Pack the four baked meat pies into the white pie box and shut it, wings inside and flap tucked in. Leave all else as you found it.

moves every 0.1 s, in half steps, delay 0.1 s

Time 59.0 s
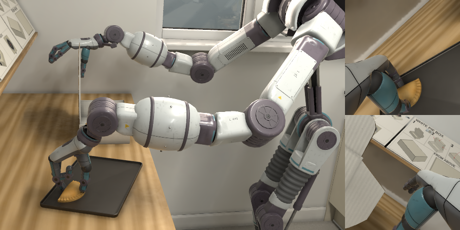C520 R393613696456588483416453473119t521486652i530630654m506630654e542614736 L439653513508600499599492490021t521472653i523416654m508446583e570602528

Lt501487498i501511498m501500496
hold
L500498500t501490498i501508498m500499498
L500496500t501491498
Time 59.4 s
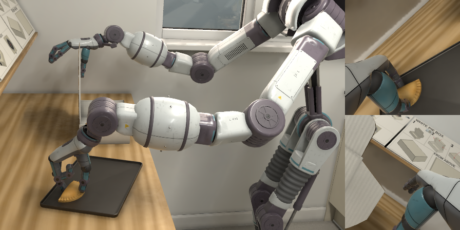C520 R393613695456588483416453473119t521486652i530630654m506630654e542614736 L439653513508600499599492490019t522470653i523417654m509445579e570602528

L500492500i501507499m500499499
L500490500t501492498i501506499
L500488500t501493499
L500488500i501506499
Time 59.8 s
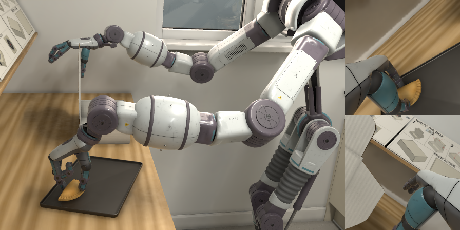C520 R393613695456588483416453473119t521486652i530630654m506630654e542614736 L439651513508600499599492490019t522470653i523417654m509444578e571602527

L500486500
L500484500
L500482500t501492499i501507499
L500480500
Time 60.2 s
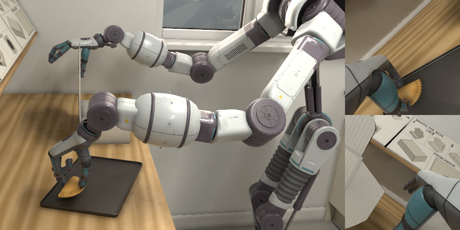C520 R393613695456588483416453473119t521486652i530630654m506630654e542614736 L439648513508600499599492490019t522470653i523417655m509444578e570601527

L500480500
L500480500
L502486499
hold
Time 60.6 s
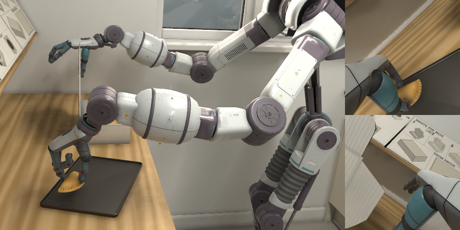C520 R393613695456588483416453473119t521486652i530630654m506630654e542614736 L439644513508600499599492490019t522470653i523417655m509444578e570600526

hold
hold
L503494539501502502500
L506488577501504504500
L511484596499506506500e524522501
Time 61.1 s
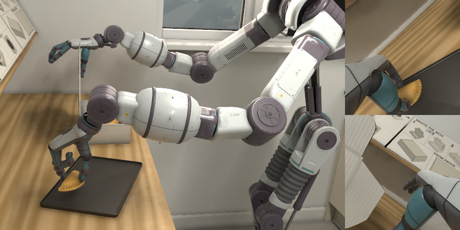C520 R393613695456588483416453473119t521486652i530630654m506630654e542614736 L439643518507600499599493489019t522470653i523417655m509444578e572602526

L512482591499506506500
L514482594501506504500
L516484603501506504500
L519480609501506504500
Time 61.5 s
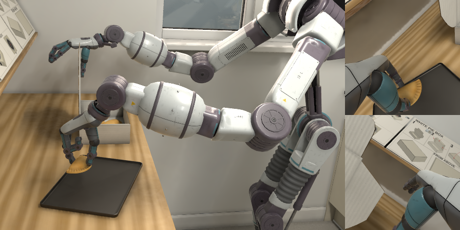C520 R393613696456588483416453473119t521486652i530630654m506630654e543614736 L441640537503600498599497485019t522470653i523417655m509444578e576607527

L518476611501506504500
L519476616503506503500
L518476614503508503500
L514478612503508503500
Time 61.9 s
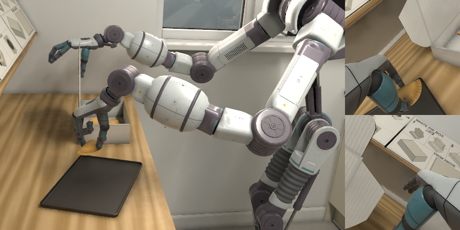C520 R393613695456588483416453473119t521486652i530630654m506630654e543614736 L445635560500600499598500481019t522470653i523417655m509444578e577611531

L510482608501506502500
L505484599501506502500
L500486592501506502500
L494488597501506502500
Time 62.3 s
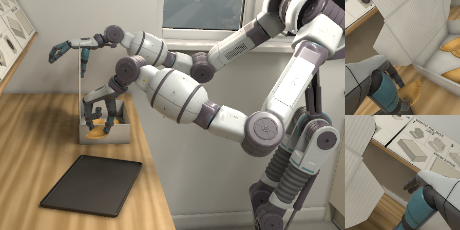C520 R393613695456588483416453473119t521486652i530630654m506630654e543614736 L447632582497600499597502476019t522470653i523417655m509444578e573614538

L487490608503508500500t502492498
L480492609
L475496605500506500500
L472502595500506500500
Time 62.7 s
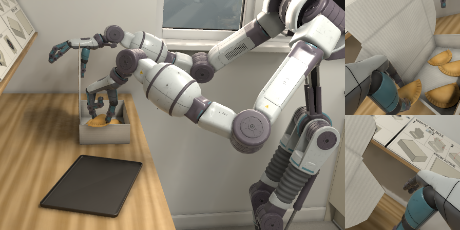C520 R393613695456588483416453473119t521486652i530630654m506630654e543614736 L444630603497600500596503472019t523470653i523417655m509444578e564616550

L468504585501506502500
L468506572501504502500
L471506560501504502500
L482504535
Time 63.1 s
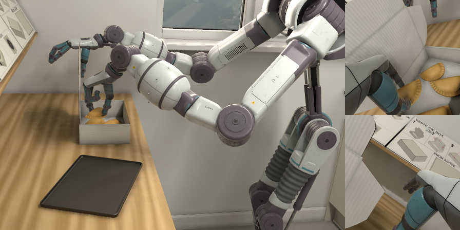C520 R393613695456588483416453473119t521486652i530630654m506630654e543614736 L437631620497600501595503469019t523470653i523417655m509444578e556616560

hold
L500498500500500500500
hold
hold
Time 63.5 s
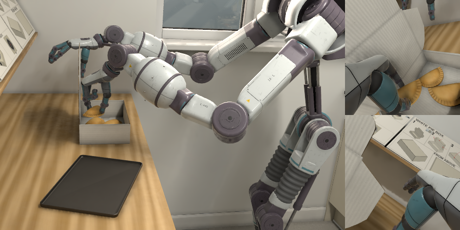C520 R393613695456588483416453473119t521486652i530630654m506630654e543614736 L435631623497600501595503468019t523470653i523417655m509444578e555616562

L503526500
L503550500500498500500
L504570499500496497500
L502566499
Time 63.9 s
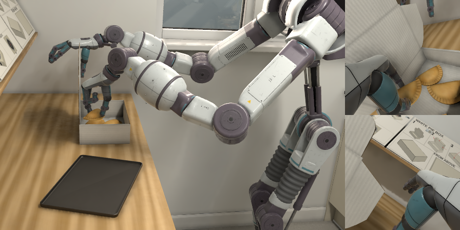C520 R393613696456588483416453473119t521486652i530630654m506630654e543614736 L436638623498600501595502469019t523470653i523417655m509444578e558619562

L502560499500496500500
L502548499
L502536499
L502526499
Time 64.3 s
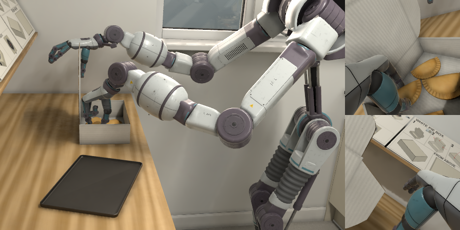C520 R393613695456588483416453473119t521486652i530630654m506630654e543614736 L436649623499600501596502471019t523470653i523417655m509444578e561622564

L500514500
hold
hold
hold
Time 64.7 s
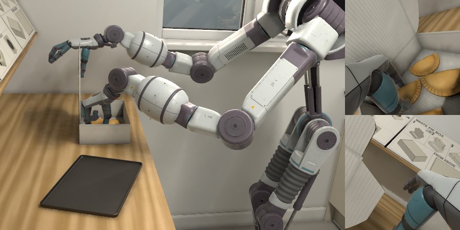C520 R393613695456588483416453473119t521486652i530630654m506630654e543614736 L436652623498600501596502471019t523470653i523417655m509444578e561623564

R502500496t500503501i500497501m500496500 L501500502499500498500t500496499i500503499
R501500492t500506501i500493501m500493500 Lt499500500i500501500
R502502490t500510501i500490501m500490500 Lt500501500i500499500
R502502490t500511501i500490500m500490500 L499494498
R502502490t500510500i500491500m500489500 L500466500t500502500i500496500m500501503
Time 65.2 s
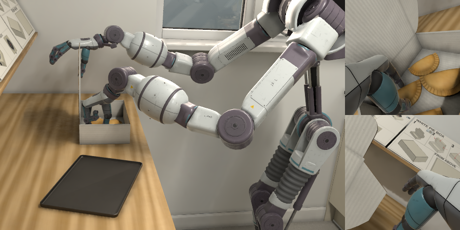C520 R393613694456588483416453473106t522495653i530620655m506622654e543614735 L436652623499600500596501471019t522470653i523417655m509444578e561622564

R502500490t500510500i500491500m500489500 L500434500t499505500i499493500m500501507
R502500490t500510500i500490500m500489500 L502406499t499507500i498491500m499499508
R502502490t500511500i500490500m500490500 L507402492500498503500t499505500i499494500m499500508
R502502490t500511500i500489500m500490500 L517420473499496508500m500500507
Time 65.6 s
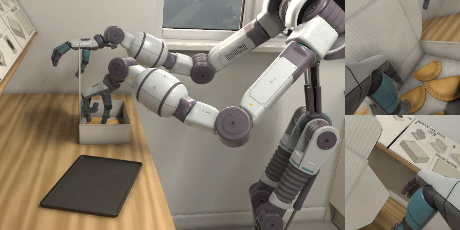C520 R394614692456588483416453473080t522508653i530608655m506608654e543615734 L437638623498600500596502471029t522476653i522409655m509445586e557618562

R501500489t500510500i500489500m500489500 L528448449501494514500m500500503
R503500487t500509500i500489500m500489500 L539468422501490520500m500500503
R503500487t500509500i500495500m500495500 L543472404502488524500
R502498490t500507500i500495500m500495500 L541472395501486527500e588512418
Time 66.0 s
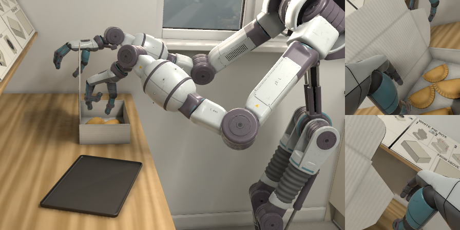C520 R394614690456588483416453473054t522520654i530594655m506594654e543615733 L442627611486599500596513476031t521477653i522407655m508445591e569621550

R502500493t500502500 L536474391501484527500m500500501
R501502494m500499500 L520474391503484526500
R501500494t500506499i500495499m500498500 L504474394503484526500
R499500493t500501500i500499500m500499500e499496506 L483478409505484522500
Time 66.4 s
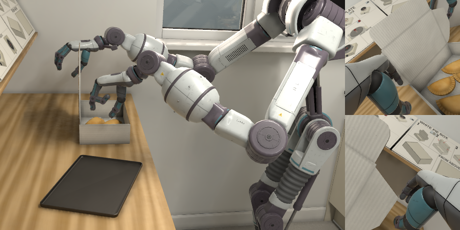C520 R395614688456588483416453473047t522524654i530591655m506591654e543616732 L447621589468595499594532487031t521477653i522407655m508446592e585622537

R501502492t500501500e499492514 L465482428504484517500
R501502494e498492517 L436480449506484513500
R501504494499498498500e497494515 L414480467506484513500
R501506494e498496510 L409482486506486511500
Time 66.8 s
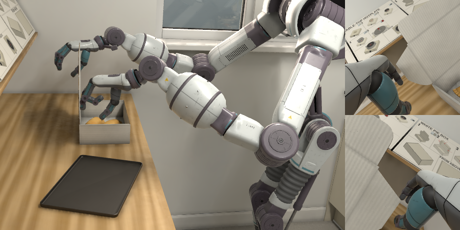C520 R395614687456588483416453473044t522526653i530590655m506590654e543615735 L438616575457590499590543498031t521477653i522407655m508446592e583622539

R501502494 L418486500505490506500
R501498492 L427484508504492505500
R504502492 L439490511503494503500
L462494510501496502500
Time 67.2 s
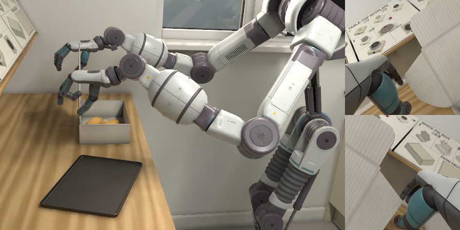C520 R395614685457588482416454472044t522526653i530590655m506590654e543614735 L421613575454589499588546506031t521477653i522407655m508446592e571620548

hold
R500498500
hold
hold
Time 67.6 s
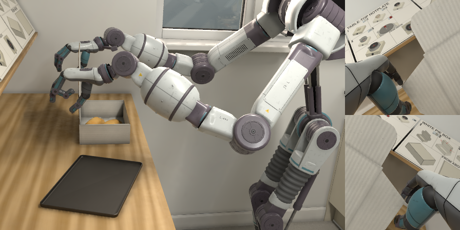C520 R395614685457589482416454472044t522526653i530590655m506590654e543614735 L418612576453589499588546507031t521477653i522407655m508446592e569620549

hold
R500500500
hold
R502498499 L500500500
hold
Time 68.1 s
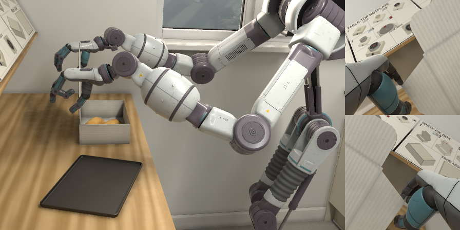C520 R395614685457589482416454472044t522526653i530590655m506590654e543614735 L418612576453588499588547507031t521477653i522407655m508446592e569620549

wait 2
R500500503 L500500503 B500501500
R499500508 L499500508 B500503500
R499500514 L500500516 B500507500
R498500520 L501500520 B500511500
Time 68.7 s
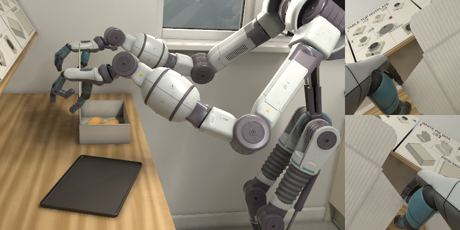C520 R395614685457588482416454472044t522526653i530590655m506590654e543614734 L418612576453588499588547507031t521477653i522407655m508446592e569621549

R500500523 L500500523 B500513500
R499500524 L499500521 B500513500
R499500524 L499500524 B500513500
R499500524 L499500524 B500511500
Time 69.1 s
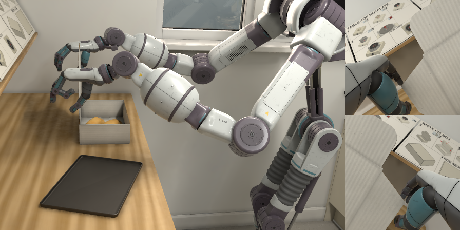C520 R395614685457589482416454472044t522526653i530590655m506590654e543614732 L418612575453588499588547507031t521477653i522407655m508446592e568622547

R501500517 L501500517 B500507500
L501500507 B500503500
L500500503
R500500503
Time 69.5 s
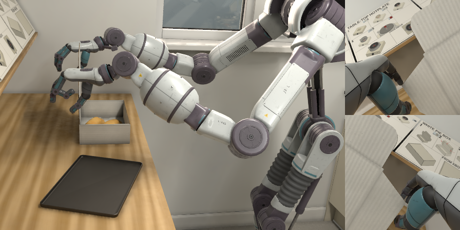C520 R395614685457588482416454472044t522526653i530590655m506590654e544614731 L418612576453588499588547507031t521477653i522407655m508446592e567622546

hold
hold
hold
R508500491 L500500510t500497500i500503500
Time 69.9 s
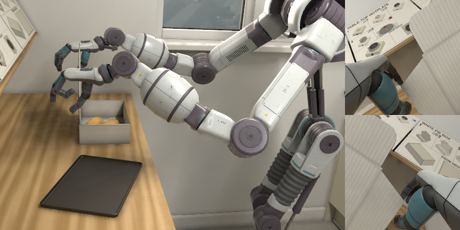C520 R395614685457588482416453472044t522526653i530590655m506590654e544614732 L418612576453588499588547507031t521477653i522407655m508446592e567622546

R517498483 L502500522t500496500i500504500
R522500482 L506500523t500488498i501512498m500500497
R520498489 L512500518t500499500i500501500m500500501
R521500494 L514500514m500500501
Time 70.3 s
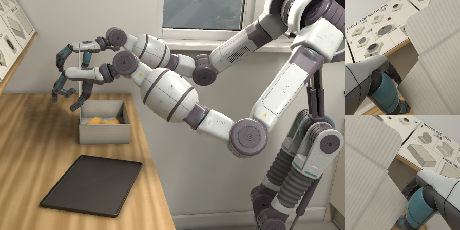C520 R398614683457588482416453472044t521526653i530590655m506590654e546616731 L419612579453588499588547507020t521470652i523415654m509446591e567623548

R519500492 L516500513t501505501
R512500493 L510500510t503503501
R505500493500502500500t504500500 Lt504502501
Rt505501500 Lt505501501
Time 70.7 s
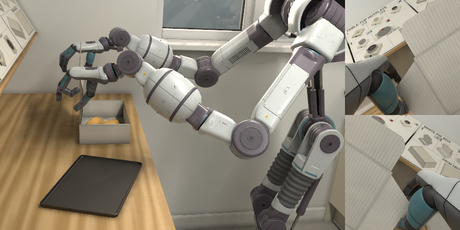C520 R401614682457588482416453472045t518525653i530590655m506590654e548618732 L422612581453588499588547507027t518475653i522410655m509446593e569624548

Rt506501500 Lt506500500
Rt507501500 Lt507499500
hold
Rt507501501 Lt507498500
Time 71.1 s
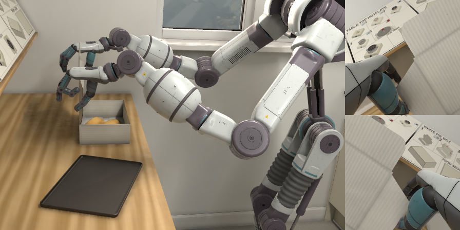C520 R402614682457588482416453472045t519525653i530590655m506590654e548618732 L421612581453588499588547507028t519476653i522410655m509446593e568624547

Rt507501501
R499500496
Rt506502500
hold
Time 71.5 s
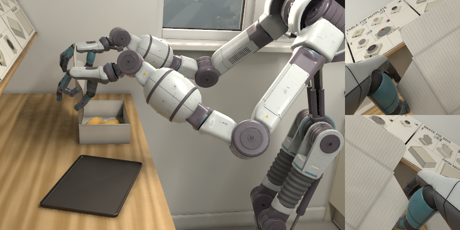C520 R402614682457588482416453472045t522525654i530590655m506590654e548618732 L421612581453588499588547507026t522475653i522410655m509446593e568624548

Rt504502500
hold
Rt503501500
Rt502501500 L499502506
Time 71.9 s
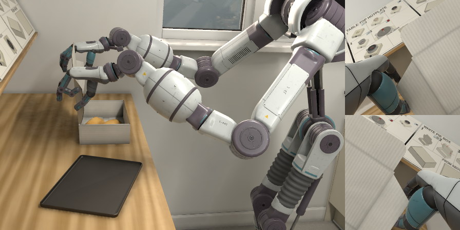C520 R402614682457588482416453472044t523526653i530590655m506590654e548618732 L422612581453589499588546507026t522474653i522410655m509446593e568624548

R499502493 L498502507t503499501
hold
L498502504
Rt502500500
